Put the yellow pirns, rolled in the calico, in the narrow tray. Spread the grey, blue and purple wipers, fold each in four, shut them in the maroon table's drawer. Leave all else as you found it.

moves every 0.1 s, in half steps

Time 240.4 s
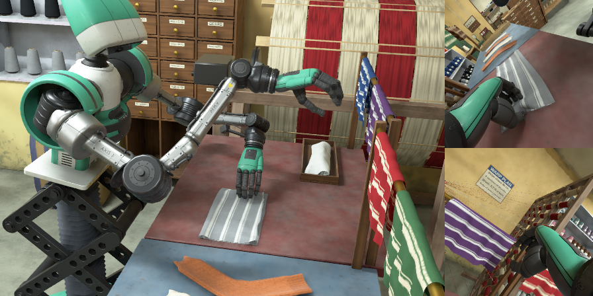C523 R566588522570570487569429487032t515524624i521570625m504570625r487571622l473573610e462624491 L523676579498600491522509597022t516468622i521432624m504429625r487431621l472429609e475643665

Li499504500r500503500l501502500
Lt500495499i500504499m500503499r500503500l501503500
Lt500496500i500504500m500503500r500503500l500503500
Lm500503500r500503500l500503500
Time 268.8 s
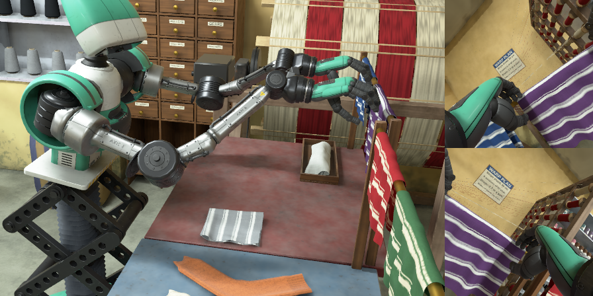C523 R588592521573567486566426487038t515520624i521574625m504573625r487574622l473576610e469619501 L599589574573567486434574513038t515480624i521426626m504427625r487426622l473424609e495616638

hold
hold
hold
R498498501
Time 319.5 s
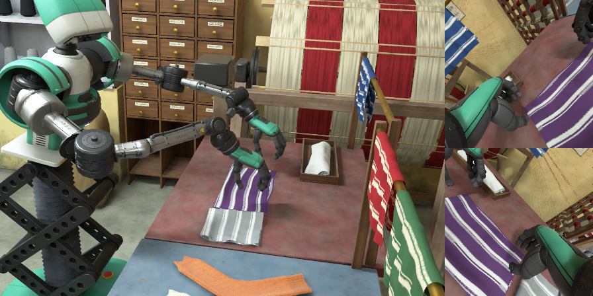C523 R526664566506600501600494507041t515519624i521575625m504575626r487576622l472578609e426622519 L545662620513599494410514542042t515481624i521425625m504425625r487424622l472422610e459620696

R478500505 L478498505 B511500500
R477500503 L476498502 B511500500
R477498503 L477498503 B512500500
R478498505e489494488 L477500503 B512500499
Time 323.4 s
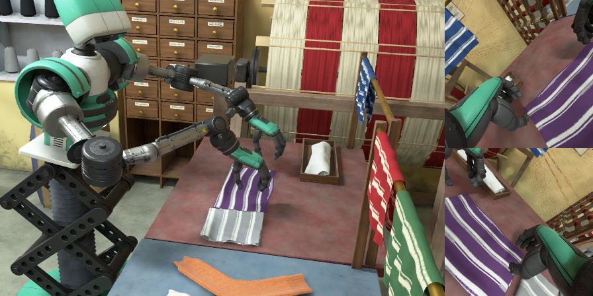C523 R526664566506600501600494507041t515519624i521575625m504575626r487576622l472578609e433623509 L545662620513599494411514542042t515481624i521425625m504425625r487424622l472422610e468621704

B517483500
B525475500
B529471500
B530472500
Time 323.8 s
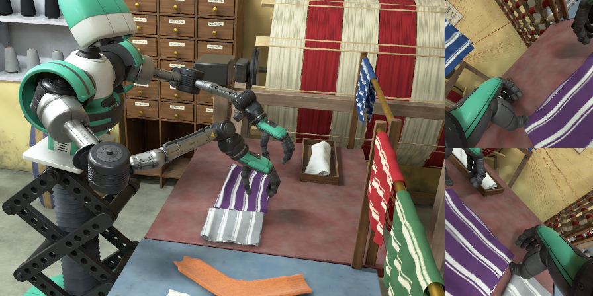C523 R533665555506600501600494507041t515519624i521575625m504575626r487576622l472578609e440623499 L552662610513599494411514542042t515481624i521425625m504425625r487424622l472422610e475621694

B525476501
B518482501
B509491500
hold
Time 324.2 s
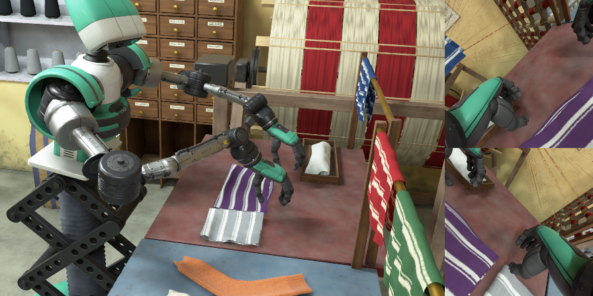C523 R540665546505600501600495507041t515519624i521575625m504575626r487576622l472578609e446623490 L559662601512599494410514542042t515481624i521425625m504425625r487424622l472422610e481621685

hold
hold
hold
hold
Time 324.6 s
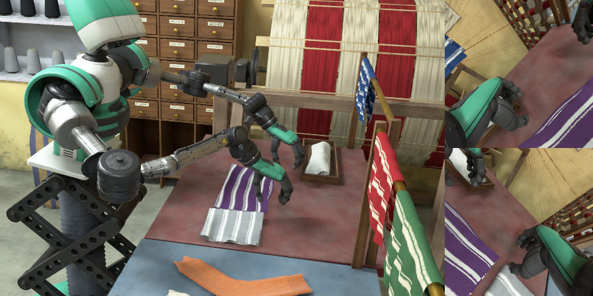C523 R539664547506600501600494507041t515519624i521575625m504575626r487576622l472578609e446623490 L558662601513599494411514542042t515481624i521425625m504425625r487424622l472422610e481621685

hold
hold
R497498506500498500500 L497498504500502500500
R496498514500494500500 L497500504500506500500
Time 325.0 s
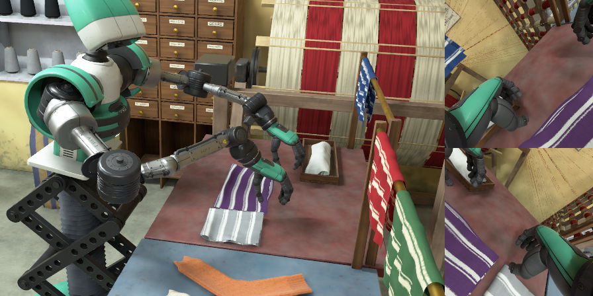C523 R539664547506600501600494508041t515519624i521575625m504575626r487576622l472578609e446623490 L558662601513599494411514543042t515481624i521425625m504425625r487424622l472422610e481621685

R491500525500488500500 L497500506500512500500
R488498536500482500500 L494500510501518502500
R482498551500474500500 L491498514501524502500
R478496561500470500500 L490498515503528501500
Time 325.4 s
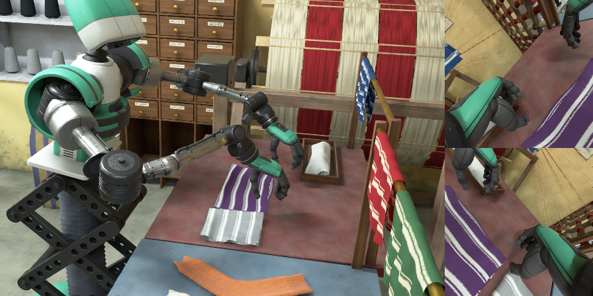C523 R537664554505600501598494520041t515519624i521575625m504575626r487576622l472578609e447623491 L557662603511599493416513553042t515481624i521425625m504425625r487424622l472422610e480620688

R478496569500466500500 L488498516503532501500
R476496570500466500500 L489498517501534502500
R476498570500466500500 L489498517501534502500
R476498570500466500500 L489498517501532502500
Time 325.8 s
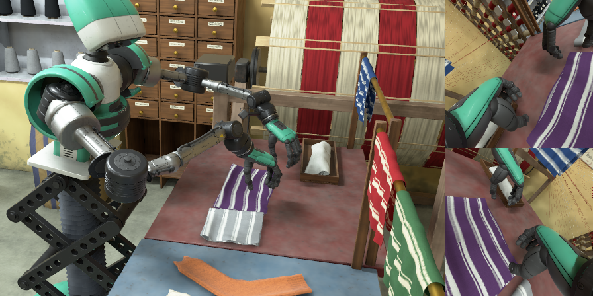C523 R532664568505600502591494542041t515519624i521575625m504575626r487576622l472578609e450624494 L555662606509599493431512571042t515481624i521425625m504425625r487424622l472422610e478619691

R478496569500466500500e520496521 L489498517501532502500
R478496569500466500500e523494522 L489498517501534502500
R478496569500466500500 L489498517502534504500
R476498570500466500500 L489500517502534504500
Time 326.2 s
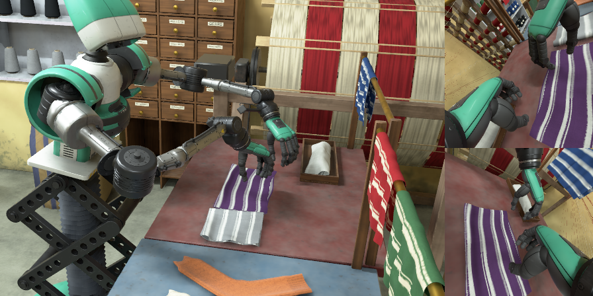C523 R527663582504600503578495563041t515519624i521575625m504575626r487576622l472578609e454624499 L552662610506599492449510585042t515481624i521425625m504425625r487424622l472422610e477619693

R477496571500466500500 L488498516503534501500
R477496571500466500500 L488500516503534501500
R476496570500466500500 L488498516501532502500
R476496570500466500500 L489498517501532502500
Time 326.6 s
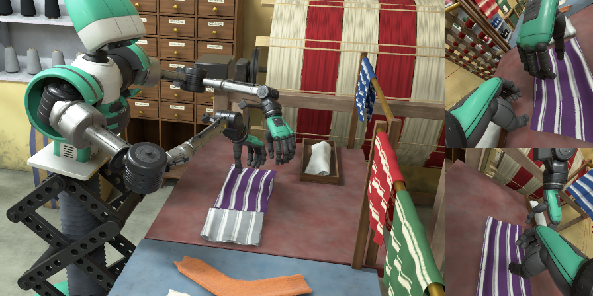C523 R523663597504600504560495579041t515519624i521575625m504575626r487576622l472578609e459624506 L550662613504600492470508595042t515481624i521425625m504425625r487424622l472422610e478619692

R476498570501466502500 L489498517504534503500e507494492
R479500570501466502500 L489498517504534503500e510492488
R484508568500468500500 L488500516503534501500
R488514563500470500500 L488506516501532502500
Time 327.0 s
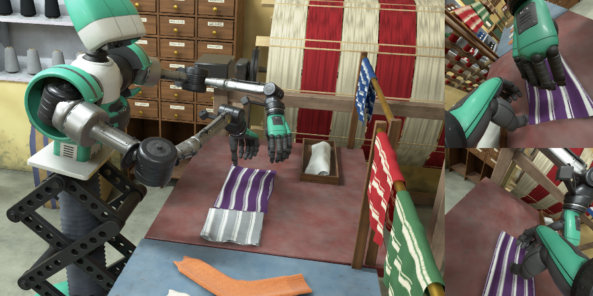C523 R519663611502600504540495592041t515519624i521575625m504575626r487576622l472578609e464624516 L548662616501600494493506600042t515481624i521425625m504425625r487424622l472422610e479619690

R493520556500476500500 L489516517504530503500
R498524547500480500500 L491524516504528503500
R501526540500484500500 L492530511503522501500
R503524535500486500500 L495530507502514499500
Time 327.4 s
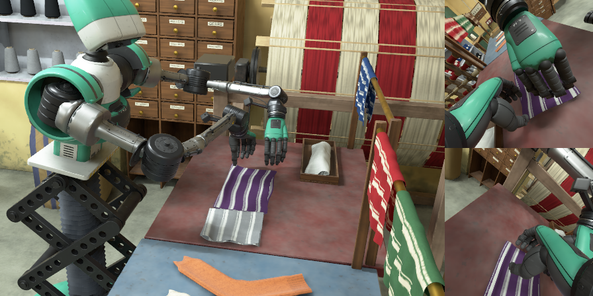C523 R518668621501600504525496597041t515519624i521575625m504575626r487576622l472578609e466626526 L546666620499600495512505599042t515481624i521425625m504425625r487424622l472422610e481620687

R504520529499490498500 L496528505502510499500
R502518521499492498500 L497522506
R501512515500494500500 L497514504501504502500
R500508509500496500500 L499508503
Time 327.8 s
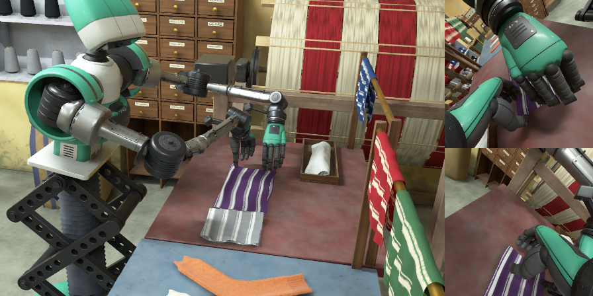C523 R518672626501600504519496598041t515519624i521575625m504575626r487576622l472578609e467627532 L545671621499600496517504598042t515481624i521425625m504425625r487424622l472422610e481622686

R500502504 L500504500500502500500
hold
hold
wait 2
R500502500
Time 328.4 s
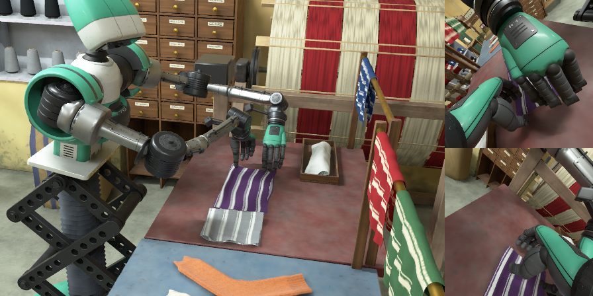C523 R519672626501600504518496598041t515519624i521575625m504575626r487576622l472578609e467627532 L545672621499600496518504598042t515481624i521425625m504425625r487424622l472422610e481622686

R500504500498500501500 L498500501
R500506500 L498504501
R500508500496500502500 L500508500498500501500
R500512500496500500500 L500510500
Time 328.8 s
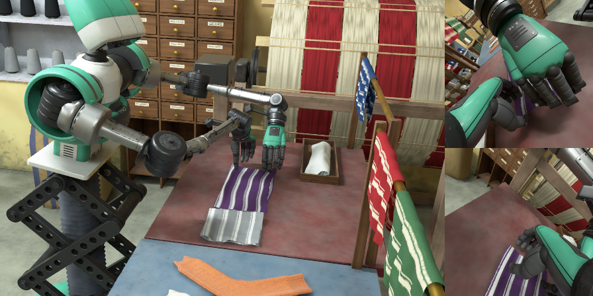C523 R519674626500600502518498598041t515519624i521575625m504575626r487576622l472578609e467627533 L545673621499600496518505598042t515481624i521425625m504425625r487424622l472422610e481622686

R501512502496500500500 L500510500497500499500
R503514501496500500500 L498510501497500499500
R501514502496500500500e505494509 L498508501496500500500
R500514500496500500500 L500508500
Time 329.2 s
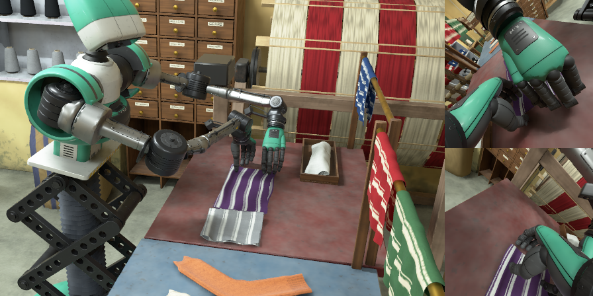C523 R519677626500600498518502598041t515519624i521575625m504575626r487576622l472578609e468627535 L545675621499600493518507598042t515481624i521425625m504425625r487424622l472422610e480624686

R500510500496500500500 L500508500
R500508500 L499506498498500501500
R500506500498500501500
hold
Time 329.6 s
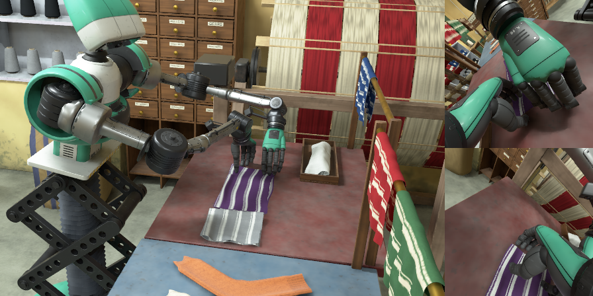C523 R519677626500600497518503598041t515519624i521575625m504575625r487576622l472578609e468626536 L545675621499600492518508598043t515482624i521425625m504425625r487424622l472422610e480624685

L500504500
Ri500501500
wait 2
R500506496t500502500i500500501m500499500r500494500l500494500 L499504498t500498500r500503500l500503500
Rt500507499i500498500m500498500l500493500 L500504496t501493499i500502500m500501500r500505500l500505500
R499506494t501512498i500495499m500497499 L499504494t501488498i500504499m500503499
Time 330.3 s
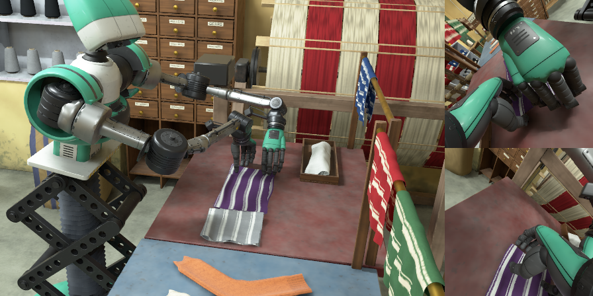C523 R519677626500600497518503598037t515522624i521575625m504573625r487571622l472572609e468627536 L545676620499600493518507598040t515480624i521426625m504425625r487428622l472426610e480624685

R498506492i500494499m500497499r500497500 L499504494r500503500l500503500
R499506489t501511498i500492499m500496499r500498500l500498500 L499502494t501488498i500506499m500503499r500502500l500502500
R500504491t500508498i500493499r500497500 L499500494t500491499i500505500m500503500r500502500l500503500
R498504492t500507499i500494499m500496500r500497500l500497500 Lt500493499i500505500m500503500r500502500
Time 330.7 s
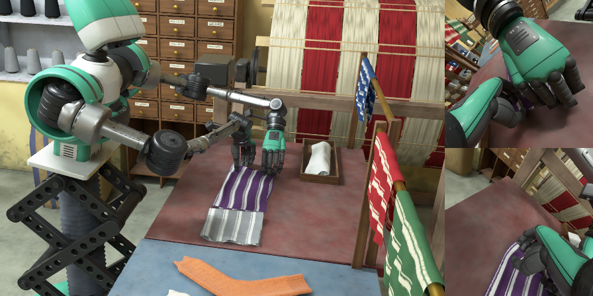C523 R519678625499600497518503598019t516534622i521568624m504569624r487568622l472570609e468627535 L545676619498600492518508598021t516466622i521432624m504429624r487431622l472429610e480625685

R498504492t500505499i500495499m500497500r500497500l501497500 L500500496t500495499i500504500m500504500r500503500l500504500
Ri500496500m500497500r500497500l501497500 L499500494t500495499i500504500m500504500r500504500l500504500
R499502494t500503499i500496500m500497500r500497500l500497500 L499500494i500504499m500504500r500504500
R498502492t500503500m500497500r500497500l500497500 L497500495t500496500i500504500m500503500r500504500l501503500
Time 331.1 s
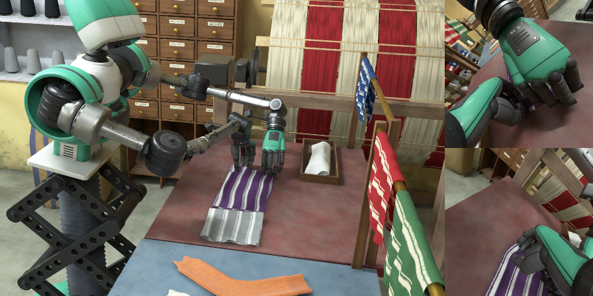C523 R519678624500600497518503598011t516538621i521563624m504566624r487564622l472566609e468627534 L545676618498600492518508598012t516462621i521437624m504434624r487435622l472433610e480625684

R498502492t500503500i500496500m500497500l500497500 L498500496t500496500m500503500r500503500l501503500
R498502492t500503500r500498500 L500500496t500497499i500503500m500503500r500503500l500503500
R499502494t500503500i500496500m500497500r500497500l500497500 L499500494t500496499i499504499m500503500r500503500l500503500
R499502494t500503499r500497500 L499500494t500496499m500503500r500503500l500503500
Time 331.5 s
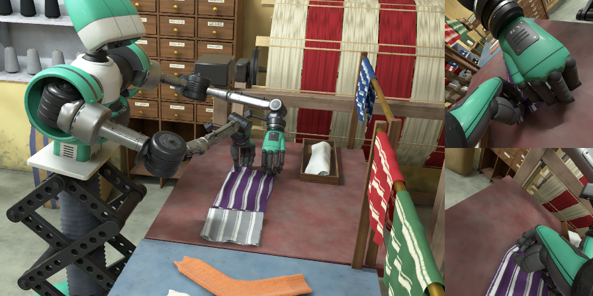C523 R518678623500600497518503598006t516541621i521561624m504563624r487561622l472563609e467627533 L544676617498600492518508598004t516458621i521440624m504438624r487439622l472437610e481625684

R499504494t500503499i499496499m500497500r500497500l500497500 L499500494
Rt500504499i499496499m500497500r500497500 Li500503500m500502500r500502500l500502500
Rl500498500 Lt501497499m500502500r500502500l500502500
Ri500496499m500497499 Li500504499r500502500
Rt500503499r500499500l500498500 Lt501496499i500504499m500502500r500502500l500502500
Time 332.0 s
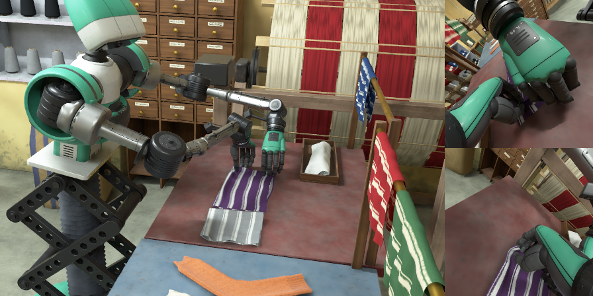C523 R518678622500600497518503598002t516543621i520559624m504560624r487558622l472559609e467627532 L544676616498600492518508598002t516458621i521441624m504441624r487442622l472440610e481625684

Rt500504499i500496499r500498500 Lt500495499
R499502498 Li500504499
Ri500496499m500497500 Li500505499m500502500r500501500l500501500
Rl500499500 L500502500t501495498m500503499r500502500l500502500
Ri500495499 Lt501494498
Rt500504499r500499500l500499500 Li500506498
Rm501497499l500499500 Lr500501500
Rt500505498i500495498r500498500
Rt500506498l500499500
Rm500497499 Ll500501500
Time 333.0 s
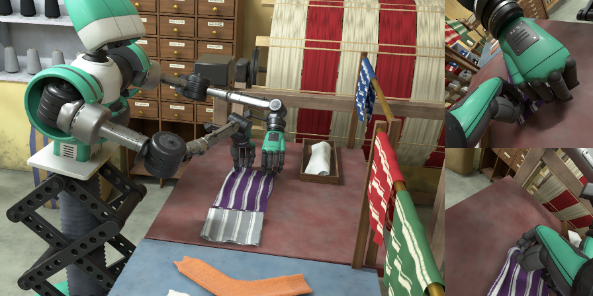C523 R518678622500600497518503598000t516543622i521558624m504559625r487555622l472557609e467627532 L544676616498600492518508598001t516457622i521441625m504442624r487445622l472443610e481625684

Ri500494499
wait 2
Ri500494498m500497499r500499499l500499500
Rt500507498
Rm500496499
Rr500499500
Rl500499500
Ri500493498r500498500
hold
L501502502502500499500
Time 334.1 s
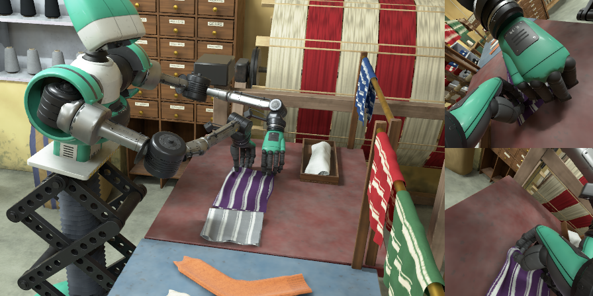C523 R518677622500600497518503598000t516543622i521558625m504558625r487554622l472555609e467627532 L544676616498600492518508598001t516457622i521441625m504442624r487445622l472444610e481625684

Rt500508497 L501500502504500500500t500495498l500499500
Rm500496498 L502500504504500500500t500499500i499503499m500501500r500498500l500498500
L502500504504500500500t499507502i500499500m500497501r500494500l500494500
L501498506t499511502i500497500m500496501r500493500
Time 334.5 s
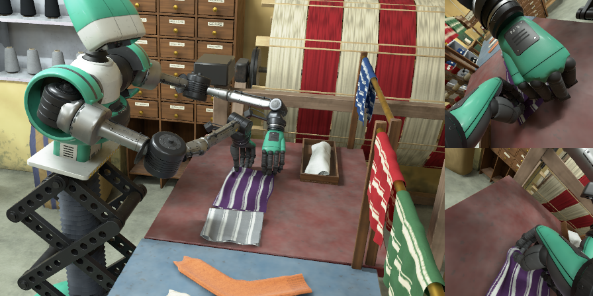C523 R518677622500600497518503598000t516543622i521558625m504558625r487553622l472555609e467627532 L544676617499600495518505598004t516460623i521441625m504441625r487442622l472440610e481624684

L501498506502500499500t499513502i500494501m500494501r500492500l501494500
L503498505i500495501m500494501l500494500e502492504
L502500504m500494500r500496500l500495500
L500500504t500504500i500497500m500494500r500497500l500495500
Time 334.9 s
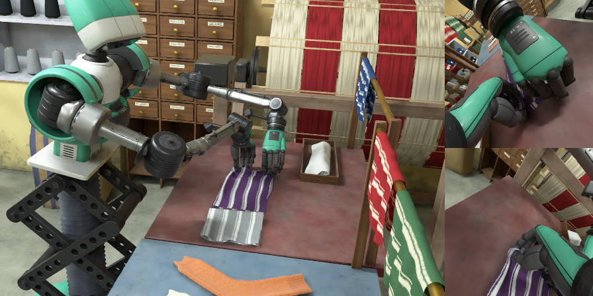C523 R518677622500600497518503598000t516543622i521558625m504557625r487553622l472555609e467627532 L545676618499600496518504598021t515471624i521436626m504434625r487435622l472433610e481623684

L500500504t500503500i500497500m500495500r500497500l500496500
L501500506t500504500i500497500m500495500r500497500l500496500
L501500506t500504500i500496500m500495500r500496500l500496500
L501500506t500504500
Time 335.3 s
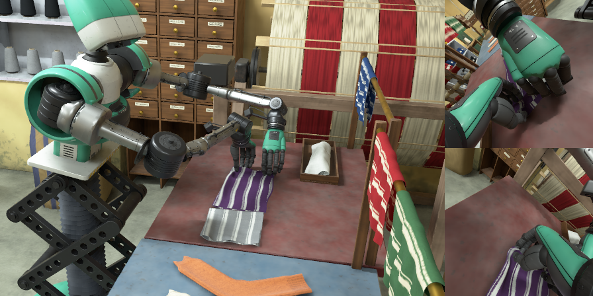C523 R518677622500600497518503598000t516543622i521558625m504557625r487553622l472555609e467627532 L545676619499600496518504598030t515474624i521431625m504428625r487431622l472428610e481623685

L501500506t500505500i500496500r500496500l500496500
Lt500505500i500497500r500497500
L500502504t500505500
L499502503496500500500t500502500
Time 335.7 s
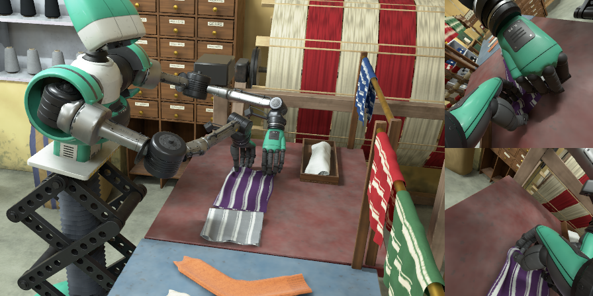C523 R518677622500600497518503598000t516543622i521558625m504557625r487553622l472555609e467627532 L545676620499600495518505598037t515480624i521428625m504427625r487427622l472425610e481623685

L501502502494500501500i500499500r500499500
L501502502494500501500
L501504502494500501500
L501506502492500502500
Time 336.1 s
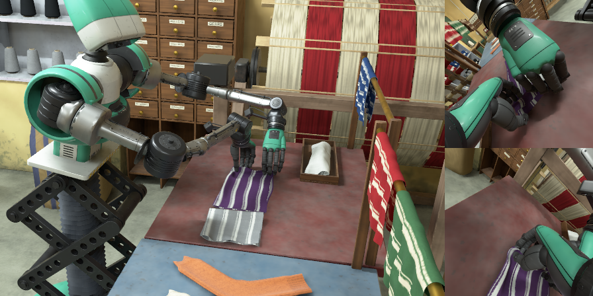C523 R518677622500600497518503598000t516543622i521558625m504557625r487553622l472555609e467627532 L545675620499600491518509598037t515479624i521427626m504427625r487427622l472425610e480624686

L500508500492500502500t500499500i500501500r500503500l500502500
Lt500495500i500504500m500501500r500506500l500505500
L498508496t501490499i500506499m500502500
L497508495498500501500t501486497i500507498m500503499
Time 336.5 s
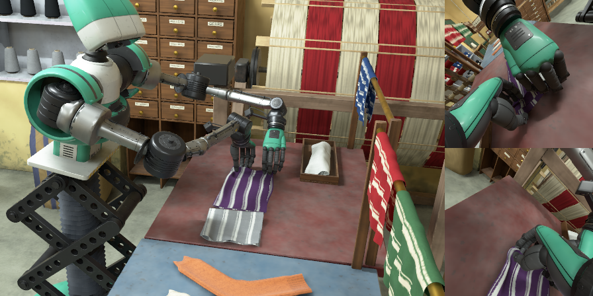C523 R518677622500600497518503598000t516543622i521557625m504557625r487553622l472555609e467627532 L545675620498599488518512598031t515475624i521432625m504428625r487432622l472430610e480624686

Lt501490498i500504499m500503499r500502500l500503500
L499506494496502502500t501490498i500505499m500504499r500503500l500503500
hold
L499502494496500500500i500504499m500503500l500502500
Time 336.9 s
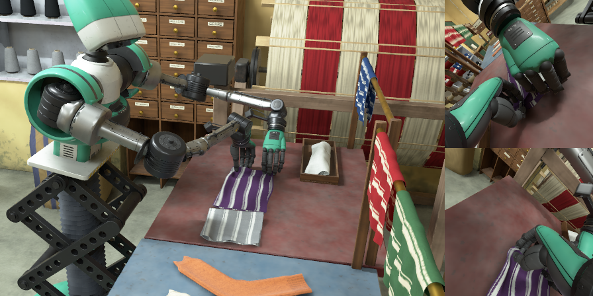C523 R518677622500600497518503598000t516543622i521557625m504557625r487553622l472555609e467627532 L545676619497599487519513597014t517464621i521437624m504432624r487435622l472433610e480625685

L500502496t500496499i500503499m500503500r500502500l500503500
Li500503500m500503500r500503500
L501500497498500501500t499497500i500503500l500503500
L499500498m500502500r500502500
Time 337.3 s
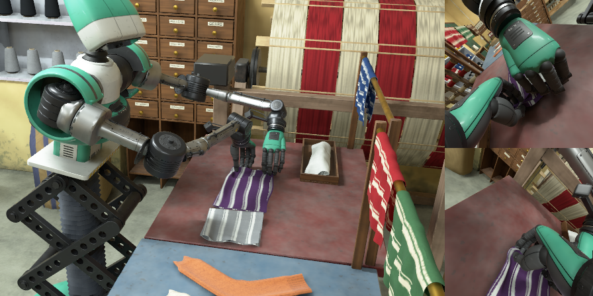C523 R518677622500600497518503598000t516543622i521557625m504557625r487553622l472555609e467627532 L545676619497599485518515597009t516461621i521440624m504435624r487438622l472436610e480625685

Lt499500500r500502500l500502500
Lt500502501i500501500r500503500l500502500
Lt500504502i500499501m500500501
Lt500505502
Lt499506502l501501500
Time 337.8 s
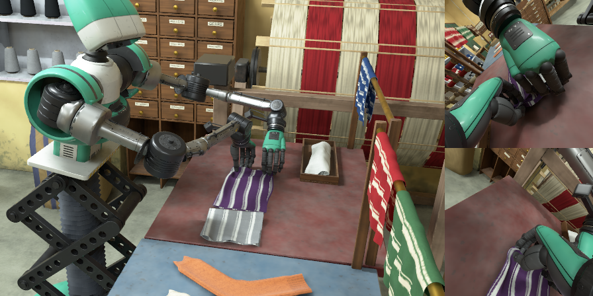C523 R518677622500600497518503598000t516543622i521557625m504557625r487553622l472555609e467627532 L545676619497599485518515597010t516463622i521439625m504436625r487441622l472438610e480626685

Lr500501500l501502500
hold
Lt500504501m500501500
L502504499t500502501i500502500
L501504497t500499500i500503500m500502500
L500504496t500494498i499505498m500503499
L499504494t500492498i499505498m500504499r500501500l500501500
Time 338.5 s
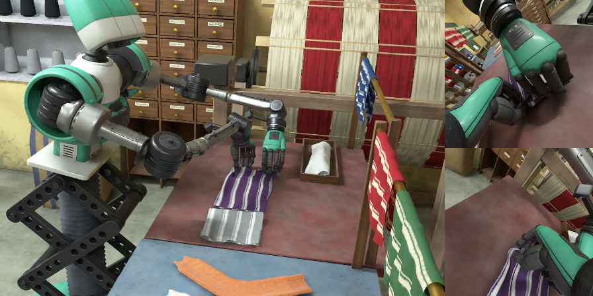C523 R518677622500600497518503598000t516543622i521557625m504557625r487553622l472555609e467627532 L545676618497599485518515597006t516461622i521442624m504439624r487442622l473440610e480626685

L499504494i500505499
L499502494
Li500505499m500502500r500501500l500501500
L500504496t500495499r500502500l500502500
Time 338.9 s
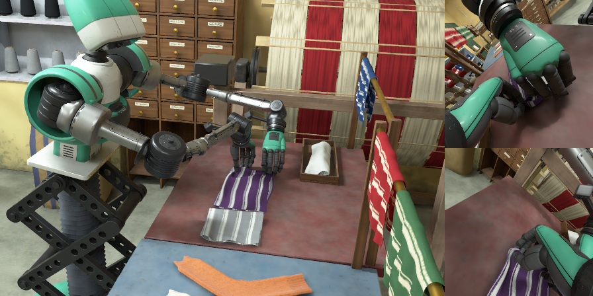C523 R518677622500600497518503598000t516543622i521557625m504557625r487553622l472555609e467627532 L545676617497599485518515597003t516459622i521442624m504440624r487443622l473441610e480626684

Li499505499m500502500
L499504498m500502499r500502500
Lt501494498i500506498m500503499r500502500
Lr500502500l500501500
Li500506498
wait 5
R499502498 L499502498
R499500498 L498500496
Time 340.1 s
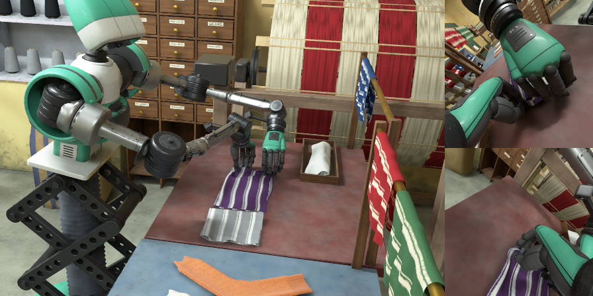C523 R518677622500600497518503598000t516543622i521557625m504557625r487553622l472555609e467627532 L544676617497599485518515597002t516459622i521442625m504441624r487445622l473444610e480626684

R500494496 L500494496
R499488494 L499488494
R498480492502500499500 L499480489502500499500i500507498r500501499
R496474488 L498474488
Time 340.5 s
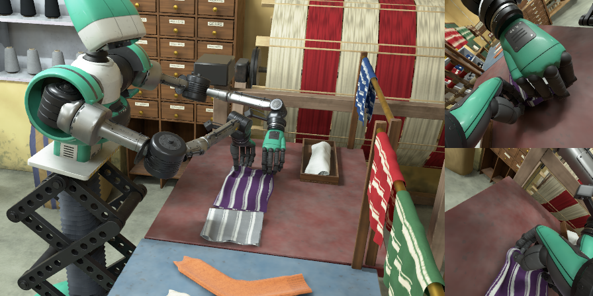C523 R518676621500600497518503598000t516543622i521557625m504557625r487553622l472555609e467627530 L544674615497599485518515597002t516459622i521442625m504441624r487445622l473444610e480625684

R496470484502500499500 L496472484504500500500l500501500
R496468480504500500500 L496470480504500500500t500493498r500501500
R496468471506500499500 L494468472506500499500m500503500
R495466464506500499500 L495464464508500498500
